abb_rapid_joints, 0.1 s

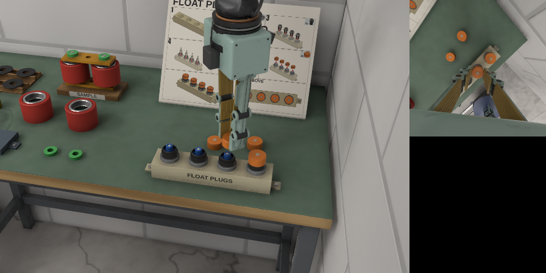R joints 37 43 95 0 42 18, 695 -499 127, 1 -1 -100, -82 -57 0, 37. Torso joints 163. Base. Camera -65 -571 661, 80 14 -58, 18 -98 2
MoveAbsJ [36.8,42.5,94.7,-0.3,41.7,18.5], vmax, fine, tool0;
g_MoveTo 36.6;
Set_torso [163.0];
Set_base [0.0,0.0,0.0];

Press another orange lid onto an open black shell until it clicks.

MoveAbsJ [36.7,43.4,95.3,0.0,41.3,18.2], vmax, fine, tool0;
g_MoveTo 26.2;
Set_base [0.0,0.1,0.0];
